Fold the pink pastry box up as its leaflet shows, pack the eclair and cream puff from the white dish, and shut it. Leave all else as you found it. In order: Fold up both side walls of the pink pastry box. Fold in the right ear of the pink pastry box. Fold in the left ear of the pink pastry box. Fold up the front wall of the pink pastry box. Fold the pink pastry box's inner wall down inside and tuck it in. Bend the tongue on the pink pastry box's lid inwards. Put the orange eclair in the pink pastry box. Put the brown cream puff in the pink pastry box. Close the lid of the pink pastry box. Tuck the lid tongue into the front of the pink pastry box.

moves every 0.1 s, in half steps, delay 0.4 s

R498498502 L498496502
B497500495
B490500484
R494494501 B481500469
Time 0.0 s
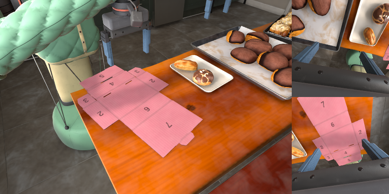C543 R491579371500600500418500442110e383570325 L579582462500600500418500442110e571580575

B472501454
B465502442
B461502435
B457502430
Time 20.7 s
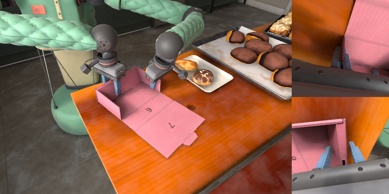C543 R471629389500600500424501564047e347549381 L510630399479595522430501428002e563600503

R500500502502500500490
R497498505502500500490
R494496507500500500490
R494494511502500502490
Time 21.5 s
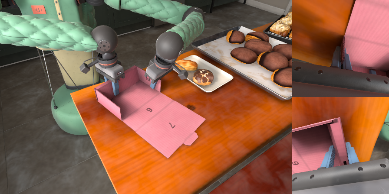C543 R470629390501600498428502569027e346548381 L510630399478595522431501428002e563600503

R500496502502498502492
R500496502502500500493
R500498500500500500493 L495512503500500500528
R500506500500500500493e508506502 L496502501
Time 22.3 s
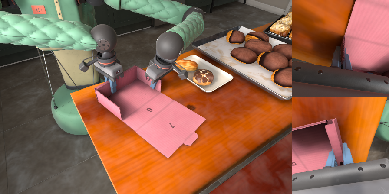C543 R469629392500600500428500569014e346547381 L510630399479595522431501428010e563601503

R498534502500500500509
hold
R498534502
hold
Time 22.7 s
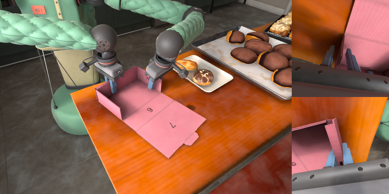C543 R469629392500600500428500569014e346547381 L510629399479595522431501428030e563600503

R500526502
hold
hold
hold
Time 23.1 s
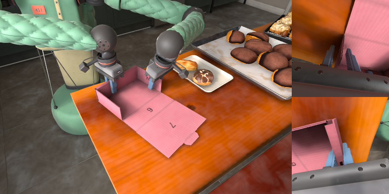C543 R469632391500600500428500569015e346549381 L510629399478595522431501428030e563601503

hold
R498510502500500500492 L500474498498508502505e500484490
R498506502 L506448493495518503515e502466482
R498502502 L511422488493526505500
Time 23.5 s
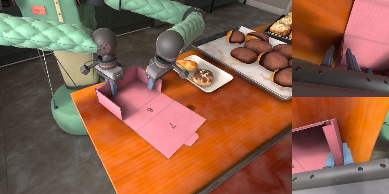C543 R469632391500600499428501569014e346548381 L510629399478595522431501428030e563600503

R500500502 L514414483492532509517
L516424473492534509500e494472460
R498498502 L516448465492534509500e496462462
L517468457492536509500e494460460
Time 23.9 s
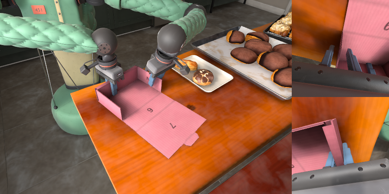C543 R469632391501600499428501569014e346548381 L512617396479595521421496439051e564595501

L519486449492536509500e491468457
L520494447492534509500e489472457
L520498447492534509503e487474454
R498498502497500497500 L520498445490534508500e484480450
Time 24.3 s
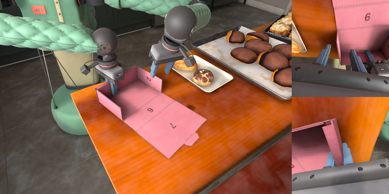C543 R470632391500600499428501569014e346548381 L516608389478595522409488460051e563587494

R498498502495500495500 L522496445490534508504e482484449
R498498502493500494500 L522496445490534508500e479488444
R498498502493500492500 L520498445490534508500e479482446
R498498502493500492500 L520498445492536509500e474486439
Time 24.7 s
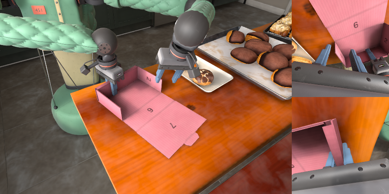C543 R469632391502600498428503569014e346548381 L522608375476595522403478489055e561580485

R498498502493500492500 L522496445492536507500e471496436
R498498502493500494500 L520500445490534508503e472486441
R498498502493500494500 L520498445490534508500e470480440
R500498502493500492500 L522496445490534508500
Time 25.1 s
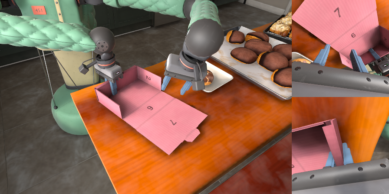C543 R469632391507600493428510569014e344547381 L527608363476594523406472516055e557576476

R498498502493500494500 L518498446491534506500
R498498502495500497500 L520498445490536508500
L520504447492534509500
L514528456492530507500
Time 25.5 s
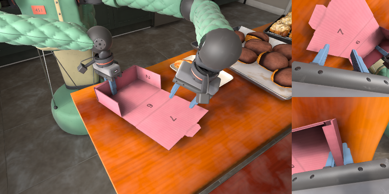C543 R469632391512599488429516569014e342545380 L532608350475594523415467542058e551572465

L507548467493524505497
L501548486496514501500e478520469
L496534501498504500493
L488518510
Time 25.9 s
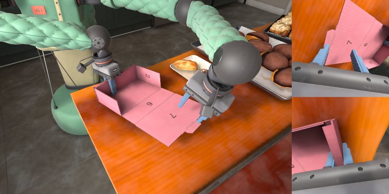C543 R469632391513598487429518568014e341545380 L535610340475594524429466561058e544573454

L485510515
L485502515
L485500515498500498496
R500498498 L483498513490500490500
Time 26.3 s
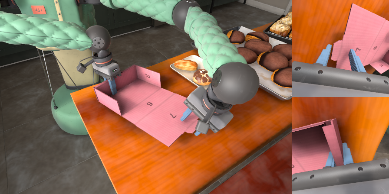C543 R469632391513598487429518568014e341545380 L535619339476594524433466566047e544576453

L483496511482502480500
L486494509476502477500
L486494507476502477500
L489496506476500477507
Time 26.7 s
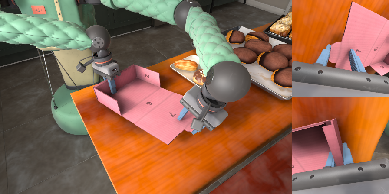C543 R469632392511599489429515568014e341545380 L534619341482597517430475567048e546576457

L489496506477500475500
L493494505475500474500e513498523
R503498497497500497500 L493492505475500474500
L490490508474500476500
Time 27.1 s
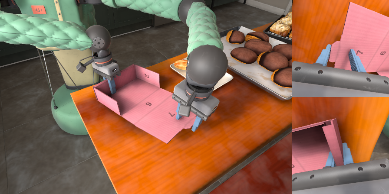C543 R469632392511599489429515568014e341545380 L533618341499600501428498570046e552575465

L485492513476502477500
L477496520483502482500
L475500523488500487500
L478504518
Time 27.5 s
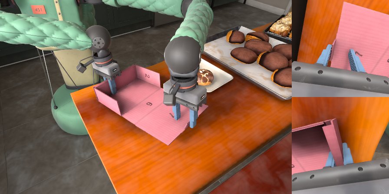C543 R469632392512599488429517568014e341545380 L532617342517597483430525567045e556574473

hold
hold
R498498500
hold
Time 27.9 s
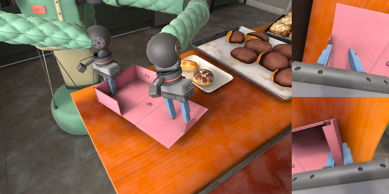C543 R469632392513598488429518568014e341545380 L528617345527593474434538565045e558575478

hold
L495476503510500510515
L497458503522500521540
L508462490525500526500
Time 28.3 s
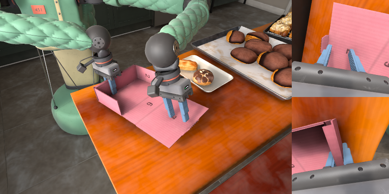C543 R469632392513598487429518568014e341545380 L528617345527593474434537565045e558575478

L519482479525500526540e473492443
L515506485525500526532
L502528498525500526500
L490544510525500526500
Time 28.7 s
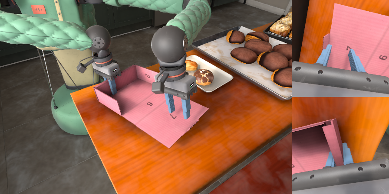C543 R469632392513598487429518568014e341545380 L529612345514598486430520569068e556573473

L482544517525500526500
L477526522525500526500
L474506525526500524500
L476472526517500516500
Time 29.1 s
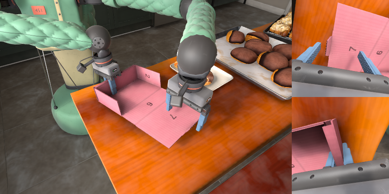C543 R469632391513598487429518568014e341545380 L530618343494600506429492570100e552574465

L475442523509500508489
L472418525502500502500e499474496
L467410528497500497472
R503498497502502502500 L465420531493500492500
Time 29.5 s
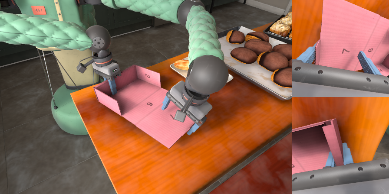C543 R469632392512598488429517568014e341545380 L526619348478595522432469566102e550577462

R503498497503502505500 L462438535492502490485
R503500497508502510500 L459452538488502487500
R501500496510502510500 L454462545488500487484
R500502498512500511500 L448472550486500487500
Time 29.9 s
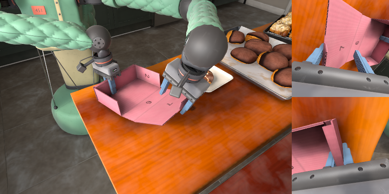C543 R469632392511599489429515568014e342545380 L521602353480596519431472567075e552571466

R500504500510500510500 L444478553485500485495e514492530
L438482560485500485500e515490534
L438484558486500487500
L459490540491500492500
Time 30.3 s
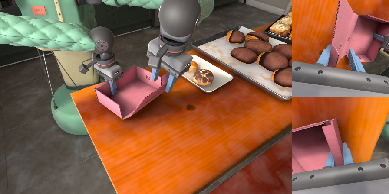C543 R469632391502600498428503569014e345547381 L510594363492599508429488569040e556568473

L485494513497500497500
hold
hold
L513496486505500505507
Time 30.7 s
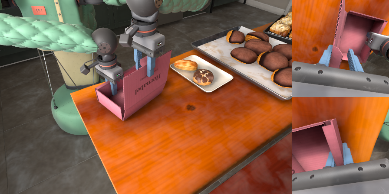C543 R469632391501600499428501569014e346548381 L500591373500600500428500570040e559566480

L531496468509500508519
L552496450512500513500
R498504502502500500526 L562496440513500515500
L568494433514500513500
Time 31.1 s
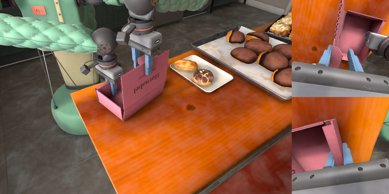C543 R469632391500600499428501569014e346548381 L502592372499600501428499570046e558566480

R498500502500500500529 L569492437512502511503e469488442
R498480500500496500500 L568488468509508508500e482482470
R496452499500492500504 L571484505503516505500e498480498
R496418499500486500500 L565482551496526501500e520490539
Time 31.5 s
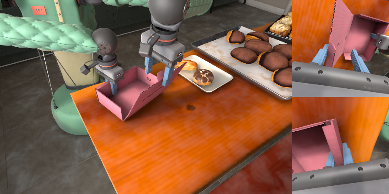C543 R469632391500600499428501569028e346548381 L515591359489599511429484569059e554567471

R492402498500480500500 L550480580490530498505e534498573
R482406490500474498500 L547482594488532497500
R471428482499470496493 L542482589488532497500
R463456474497466495500 L543484587491532496500
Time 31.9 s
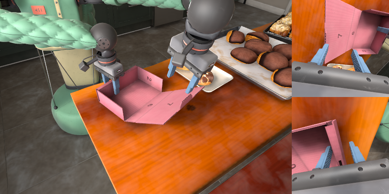C543 R469620391500600499422501563047e345543381 L531589361486598515441480578067e555562473

R455476470495464493486 L544488591491532496505
R453488472495464493500 L535502595492532498500
R451490469495464493493e449516489 L524520597494534499503
R453492470495464493500e447516491 L512536595495536497500
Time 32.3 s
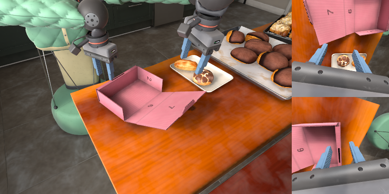C543 R464607387503600498411503546047e336538381 L540586378491599510459487590067e563564493

R453492470495464493494 L505544591495534497504
R451492469495464493500 L503550591495534497500
R452490467495464493493 L503550591497534497503
R451492469496464491500 L503548593497534497500
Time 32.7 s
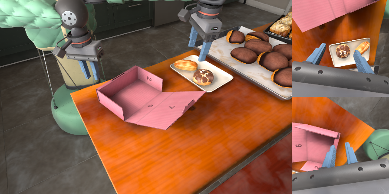C543 R453606380510599496402511517020e322539379 L546592401496600505486494599079e568567516

R453492470498464491495 L504546589496534499500
R451492469497464493500 L504540579496530499500
R455492470495466493494 L503530562496524499503
R459492473495470493500 L501524545496516499500
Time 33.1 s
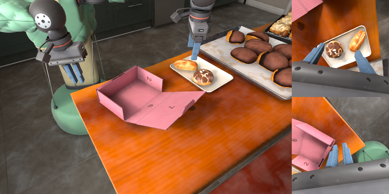C543 R444604373516599496402516493013e308544378 L547602418499600503509497600082e569570539

R466494478497476495500 L499516533498512500500
R475494484497482497500 L498506518
R484496490498488498500
R493496496500494498500
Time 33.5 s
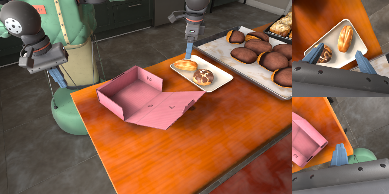C543 R434603366523597499408521466000e296549378 L548611432500600500528500596085e567570556

hold
hold
R497496503
L498500502500498498489
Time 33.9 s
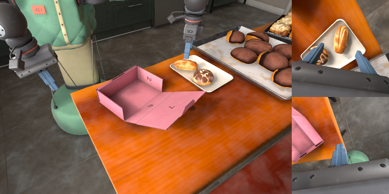C543 R431603364524597500412522458000e292551379 L548611434500600500530500596085e567570558

L497520503500490498500
L499544504500482500500
L499568504500486500500
L498576502500494500496
L498558502
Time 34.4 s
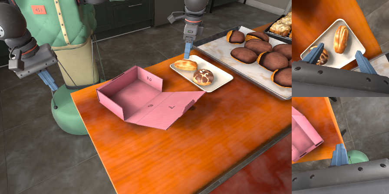C543 R431603364524597500412522458000e292551379 L548612434500600500528500596084e567570558

L498534502
L498512502
hold
hold
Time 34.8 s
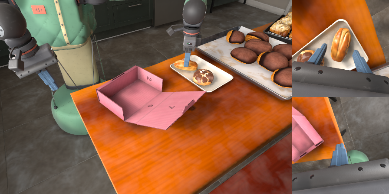C543 R431603364524597500412522458000e292551379 L548627434500600501520499598070e566570559

L500496502498500500468
hold
L498496502
hold
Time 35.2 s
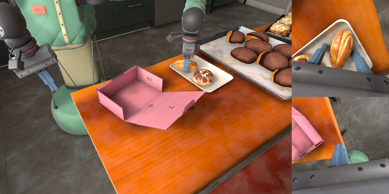C543 R431603364524597500412522458000e292551379 L548631434500600500520500598070e566570559

hold
hold
hold
hold
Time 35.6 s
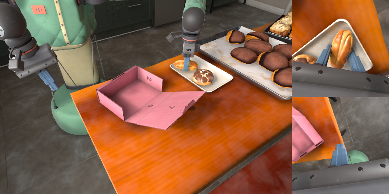C543 R431603364524597500412522458000e292551379 L548630434500600500520500598039e566570559

L498472502500502500500e504508489
Re511500498 L498446502500506500500
L496420499500508500500
L491408494500508500500
L469424475500512500500
L446450456500514500500
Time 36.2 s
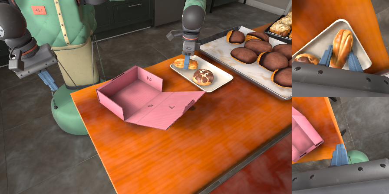C543 R431603364524597500412522459000e292551379 L548625434500600500522500598039e566570560

R498498500 L431474440500516498500
L424490437502516498500
Re509508498 L422498436500514500500e507500401
L420498436500516500500
